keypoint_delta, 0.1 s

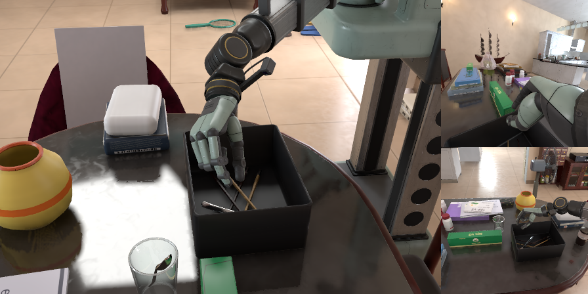R 19 464 589, 30 79 -53, -59 -28 -76, 8, tips 15 31 124, 15 64 126, 7 44 74, -10 40 66. Camera 613, 0 57 82, 100 0 0

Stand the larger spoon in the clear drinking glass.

R534502509480519529491523532t500500500i500500500m500500500r500500501
